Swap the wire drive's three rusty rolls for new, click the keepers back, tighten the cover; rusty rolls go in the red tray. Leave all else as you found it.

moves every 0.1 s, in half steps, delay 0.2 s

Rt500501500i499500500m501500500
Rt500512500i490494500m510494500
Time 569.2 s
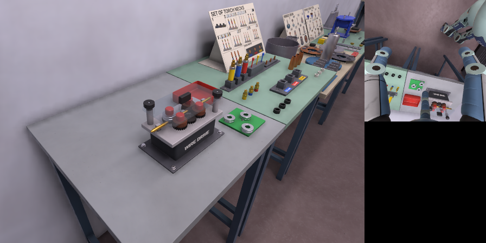C536 R629546354500600500417500444142t500418647i571541647m429541647e600455277

hold
Rt500510499i491495499m509495499
Rt500507499i491495499m509495499
Rt500506500i490495500m510495500
Rt500505500i490494500m510494500
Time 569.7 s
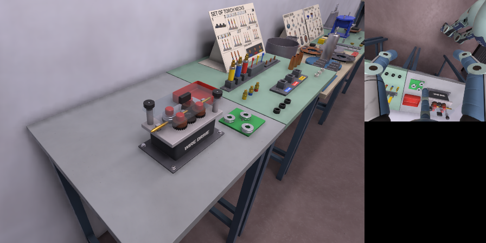C536 R629546354500600500417500444123t500430647i560535647m440535647e600455277

Rt500506500i489494500m511494500
Rt500507500i490494500m510494500 B501499501
Rt500508500i490494500m510494500 B506495503
Rt500509500i490494500m510494500 B512490507
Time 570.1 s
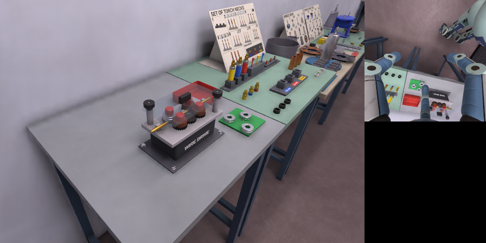C536 R629546354500600500417500444100t500438646i548528647m452528647e600455277

Rt500509500i490494500m510494500 B519484512
Rt500509500i490494500m510494500 B526479515
Rt500511500i490494500m510494500 B531474518
Rt500512500i496497500m504497500 B535471521
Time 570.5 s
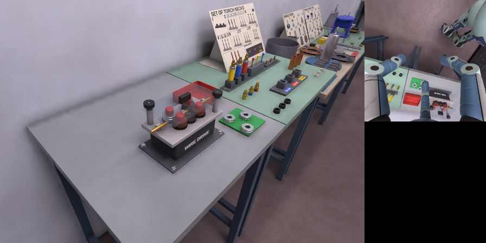C536 R627546361500600500418500442074t500449646i536521647m464521647e600455283

Rt500512500i496497500m504497500 B539469523
Rt500512500i497498500m503498500 B541467524
Rt500508498i487493496m513493496 B542466525
Rt500503500i498499500m502499500 B542466525
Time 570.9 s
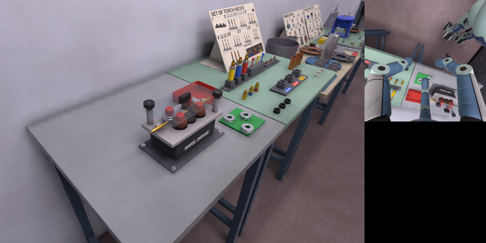C536 R622546382500600500422500437052t500463647i528516647m472516647e599455303

Rt500509497i489494496m511494496 B541466525
Rt500500501i505503502m495503502 B539468523
Rt500499501 B535471521
B530476518
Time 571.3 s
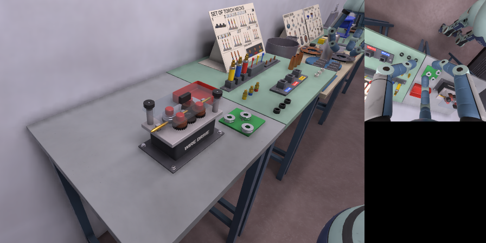C536 R614546408500600500427500431034t500472645i520512645m480512645e598455327

B526479516
B520484512
B513489508
B506495503
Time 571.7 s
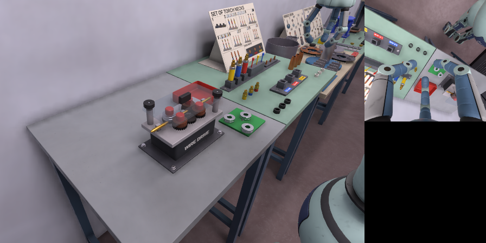C536 R607546427500600500431500427042t500471646i525514647m475514647e595455345

hold
hold
hold
hold
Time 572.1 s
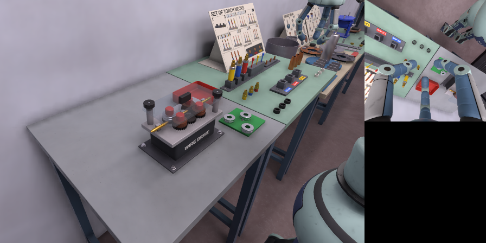C536 R605546431500600499432500426042t500471646i525514647m475514647e594455349

R481506493500548500500
R462510481500596500500
R447514472500610500500
R439518470500612500500
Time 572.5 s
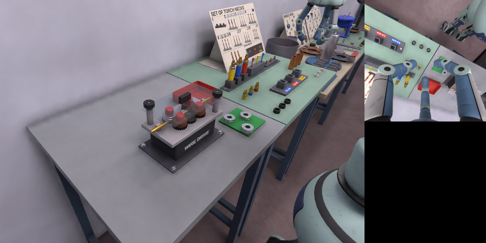C536 R603547431500600500422500438042t500471646i525514647m475514647e594455349

R434518467499616502500
R434518467499614502500
R434518467499614502500
R434518467499612502500
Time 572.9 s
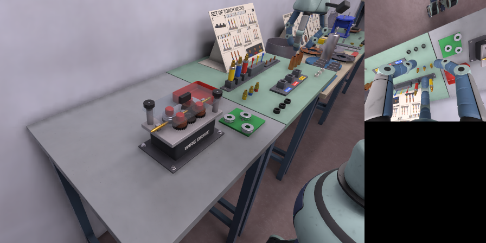C536 R590550424501600500402501518042t500471646i525514647m475514647e591454344

R434518467499612502500
R434518467500614500500
R434518467500616500500
R434518467501616503500
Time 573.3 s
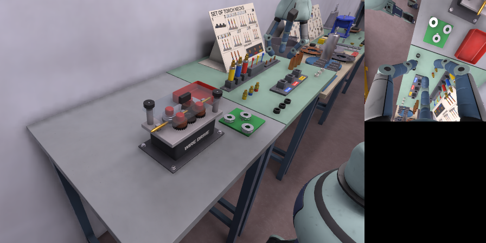C536 R575554417501600500449501586042t500471646i525514647m475514647e590453340

R434518467501614503500
R432518466499614502500
R434518467499614502500
R435518468501614503500
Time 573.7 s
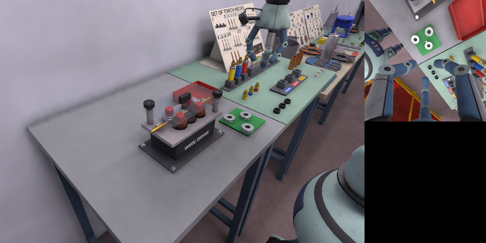C536 R560558410501600500533499594042t500471646i525514647m475514647e588453339

R434520467501616503500
R434520467499614502500
R434518467499612502500
R435516468499612502500
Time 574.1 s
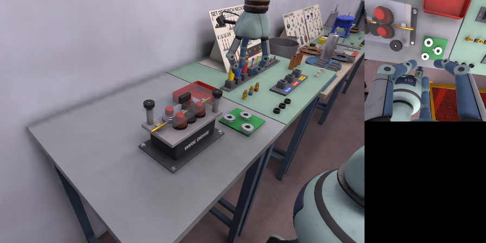C536 R545562403501600500593499536042t500471646i525514647m475515647e585454341

R444514473499592502500
R455512478501568503500
R477508489501536503500
R493502496499514502500
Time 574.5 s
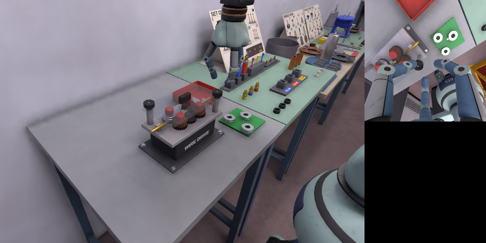C536 R531566397501600500591499459042t500471646i525514647m475515647e580455343

hold
hold
hold
hold
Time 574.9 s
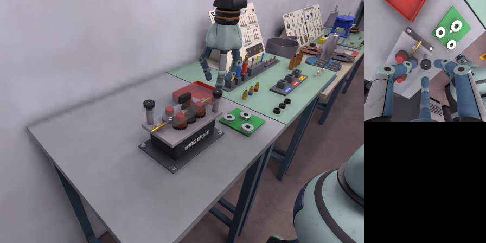C536 R528567395500600500583500444042t500471646i525514647m475515647e579456344

hold
R501518494
R502536487500498500500
R500538491
R499528497500498500500
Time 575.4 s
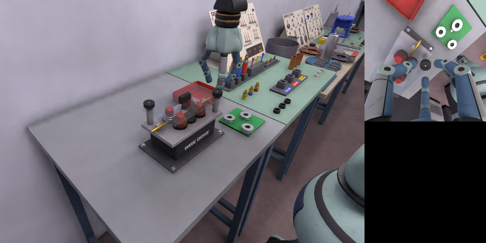C536 R528570394500600500583500444042t500471646i525514647m475515647e579456344

R500516500
hold
hold
hold
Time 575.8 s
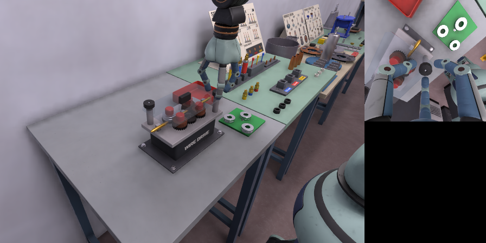C536 R528575394500600500584500445042t500471646i525514647m475515647e577457346

R500502500t500505500i495497500m505497500
R500502500500498500500
R500502500500496500500t500505500i495497500m505497500
R501500498500494500500t500505500i495497500m505497500
R501500498500490500500t500505500i495497500m505497500
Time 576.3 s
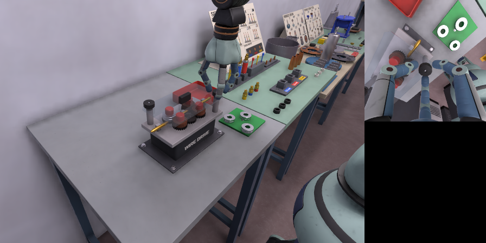C536 R528575394500600500584500446033t500476646i521512647m479512647e577457346

R500500500500480500500t500505500i495497499m505497499
R500500500500442500500t500501500i498499499m502499499
R500500500500404500500t500504498i494496497m508497497
R500500500501388498500t500508496i489493494m513494494
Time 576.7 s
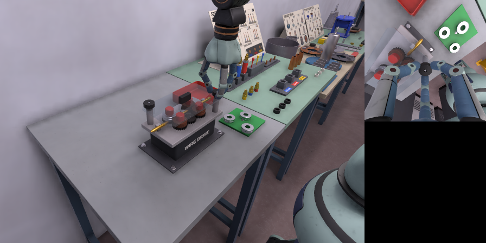C536 R528575394500600500592500460026t500480647i518511647m481510648e577457346

R499500502502386501500t500511495i486490492m516492492
R499500502500384500500m516493492
R500500500500384500500
R500500500500382500500i487491493
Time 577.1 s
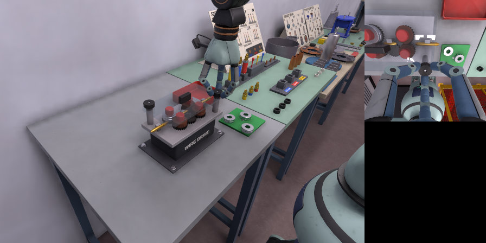C536 R528575394500600500591500541024t500480646i516510646m482509647e576457346

R499498502500384500500
R500498500500384500500
R500500500500384500500
R500500500500384500500
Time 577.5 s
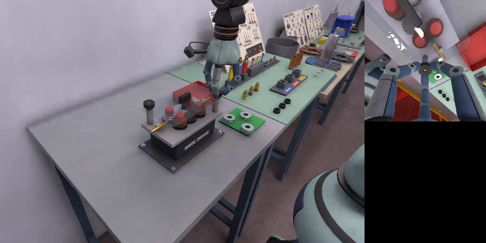C536 R528575394500600500525500597023t500480646i517510646m482509647e576457346

R500498500500384500500
R500498500500384500500
R500498500500384500500
R500498500500384500500
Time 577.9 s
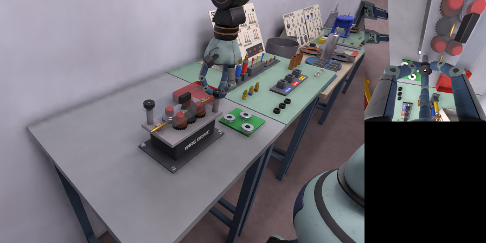C536 R528575394500600500440500580023t500480646i517510646m482509647e576457346

R500500500502384501500
R500498500502384501500
R500498500501382498500
R500500500501384498500i487490493m515494493
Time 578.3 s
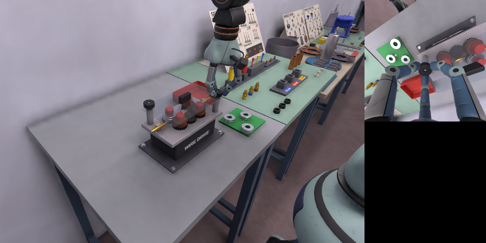C536 R528575394500600500400500505023t500480646i517510646m482509647e577457346

R500498500500382500500
R500498500500384500500
R500500500500386500500
R500498500500382500500
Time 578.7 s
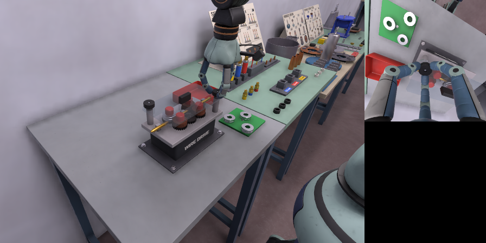C536 R528575394500600500434500425024t500480646i517510646m483510647e577457346

R502498501500382500500
R502498501502384501500
R500498500502390501500
R500498500500432500500
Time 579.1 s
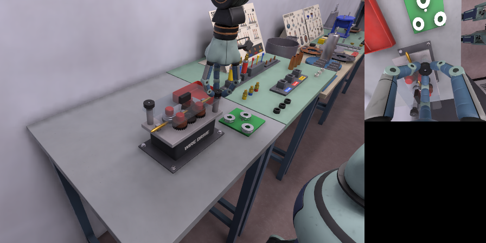C536 R528575393500600500516500401024t500481646i517510646m483510647e576457346

R501498503500478500500
Rt500509496i489491494m513495494
Ri488490493m515494493
Rt500508497i490492495m512495495
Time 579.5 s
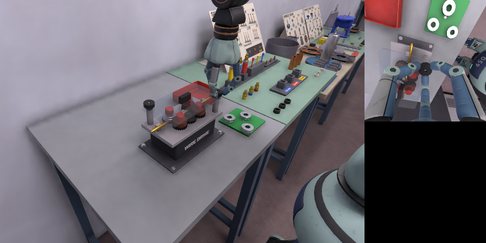C536 R528575393500600500555500416024t500481646i517510646m482510647e577457346

R500500500500506500500t500503499i497497499m504498499
R500500500500518500500t500499500i501501500m499500500
R502500501500556500500t500497500i502502500m497501500
R502500501500596500500t500495500i504503500m496502500
R500500500500616500500
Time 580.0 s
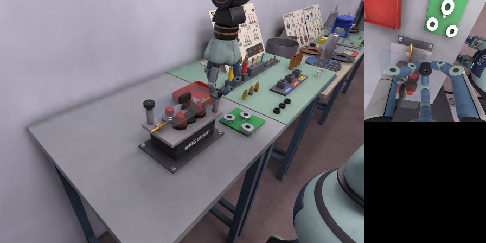C536 R528575393500600500550500413026t500480647i518510647m482511647e577457346

R498500499500616500500m497502500
R500500500500616500500
R500500500500620500500
R500500500499616502500
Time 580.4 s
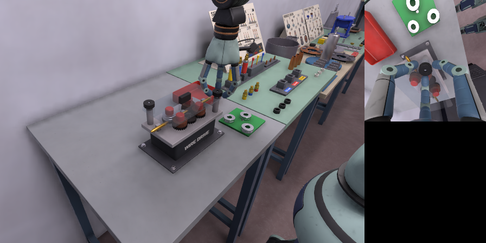C536 R528575394500600500473500404035t500475647i522513647m478512647e577457346

R500500500499618502500
R500500500498616499500t500499500m501500499
R500500500498618499500
R500500500500618500500
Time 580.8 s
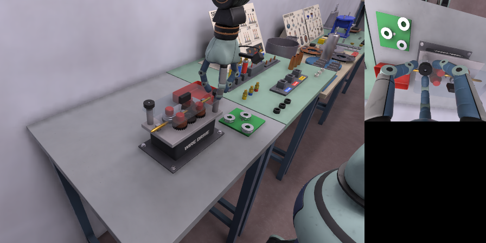C536 R528575394500600500408500461036t500475647i522513647m477513647e577457346

R500500500500620500500
R500500500499618502500
R500500500499618502500
R500500500500618500500
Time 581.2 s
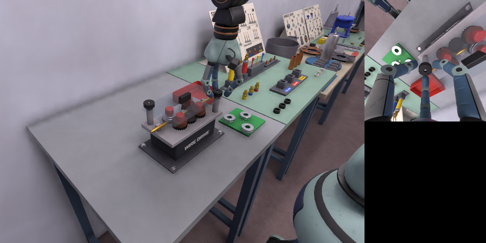C536 R528575394501600500412500548036t500474647i522513647m478513646e576457346

R500500500500620500500
R500500500500618500500
R500500500500618500500
R500500500500618500500
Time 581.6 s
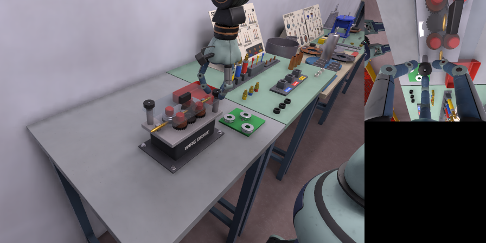C536 R528575394500600500483500599036t500474647i522513647m478513646e577457346

R500500500499616502500
R500500500499618502500
R500500500500618500500
R500500500500616500500
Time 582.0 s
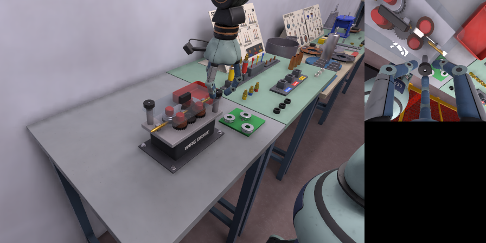C536 R528575394500600500566500575036t500474647i522513647m478513646e577457346

R500500500500618500500
R500500500500618500500
R500500500500610500500
R500500500500566500500
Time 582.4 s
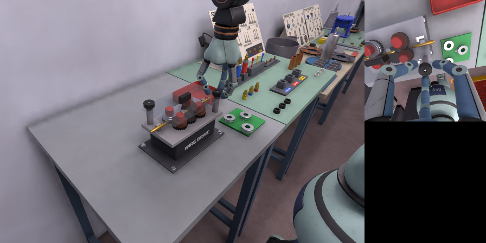C536 R528575394500600500600500495036t500474647i522513647m478513646e577457346

R500500500500524500500
hold
hold
R500500500500498500500t500505500i495497499m503498500
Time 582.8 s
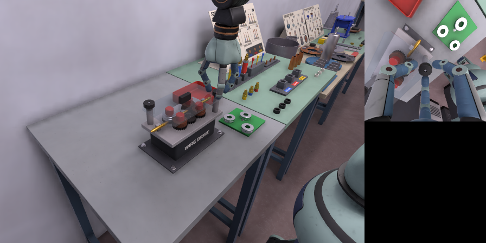C536 R528575394500600500584500445036t500474647i522513647m478513646e577457346

hold
R500500500500494500500t500505500i495497500m503498501
R500500500500484500500t500505500i496497500m503498500
R500500500500446500500t500501500i501500500m504498500
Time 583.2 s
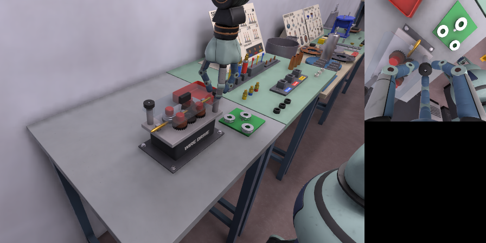C536 R528575394500600500584500446029t500477647i519511647m480512646e577457346

R500500500500404500500t500501499i498499499m501499499
R501500498500386500500t500505498i493496497m507497497
R500500500500382500500t500510496i488493494m512495494
R500500500500382500500t500512495i485490492m515494493
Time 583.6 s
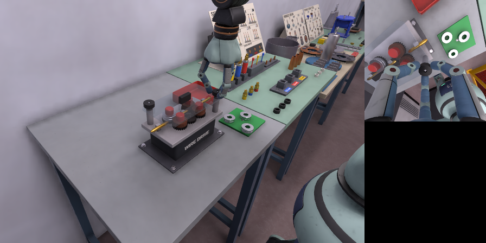C536 R528575394500600500599500484027t500479647i518511647m481510647e577457346

R500498500500384500500m515495493
R502498501500382500500
R502498501502382501500
R500498500502382501500m515496494
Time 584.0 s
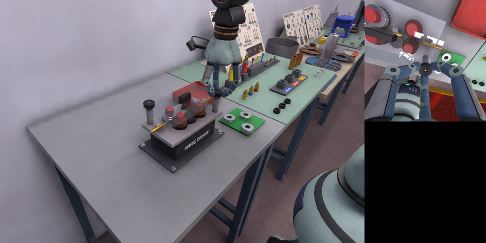C536 R528575393500600500574500567023t500481646i517510646m482509646e577457346

R499498502500382500500
R499498502501384498500
R499498502501382498500
R499498502500380500500
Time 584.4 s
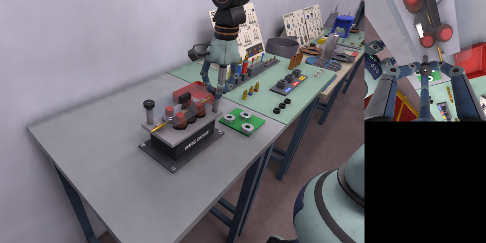C536 R528575393500600500495500600023t500481646i517510646m482509646e577457346

R499498502500382500500
R500498500500384500500i486491493m515497494
R500498500500382500500
R497498501500382500500
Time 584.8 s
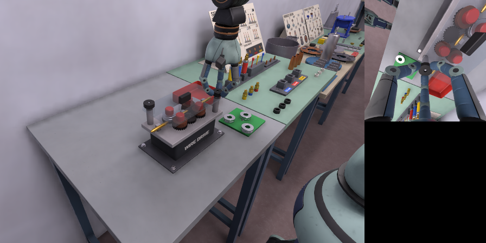C536 R528575394500600500419500558023t500481646i517510646m482509646e577457346

R498498499500382500500
R498498499502382501500
R498498499502384501500
R500498500500384500500
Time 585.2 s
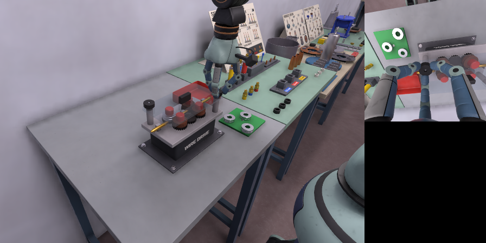C536 R528575394500600500404500472023t500481646i517510647m483509646e577457346

R500498500501382498500
R501498498501382498500
R501498498500382500500
R501498498500384500500
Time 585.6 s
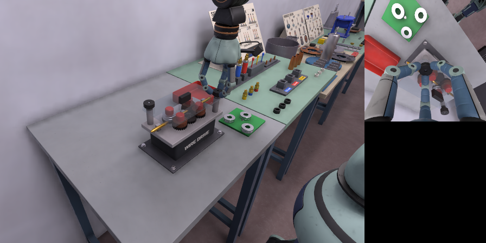C536 R528575394500600500461500408023t500481646i517510647m483510646e577457346

R501498498502390501500
R501498498500432500500t500510496m515497493
R502498501500476500500
hold
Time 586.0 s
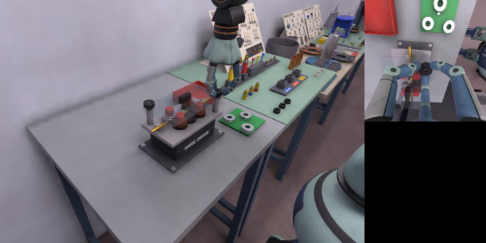C536 R528575394500600500546500411023t500481646i517510647m483510646e577457346

hold
R503498499500506500500t500507497i489493495m511497495
R501500498500518500500t500502499i496498499m504499499
R503500499500556500500t500499500i501501500m499501500
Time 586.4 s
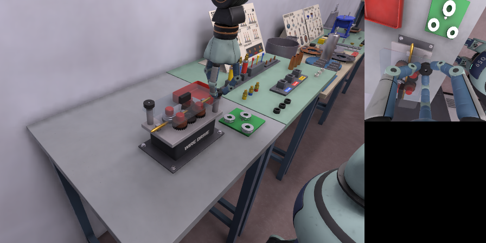C536 R528575394500600500555500416023t500481646i517510647m483510646e577457346

R502498501500598500500t500497500i502502500m497502500
R500500500500616500500t500496500i504503500m496503500
R500500500499618502500t500495500i504503500m495502500
R500500500499616502500m497501500
